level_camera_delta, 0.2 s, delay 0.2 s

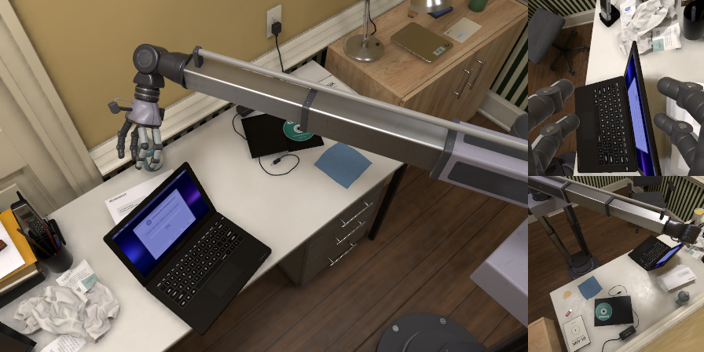R -319 890 674, -22 73 -65, -67 37 64, 73, tips 18 -45 147, 18 44 147, -18 45 147, -18 -44 147. Camera 1266, 0 82 57, 100 0 0

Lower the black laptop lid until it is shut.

R500521500500500500501t500500500i500500500m500500500r500500500
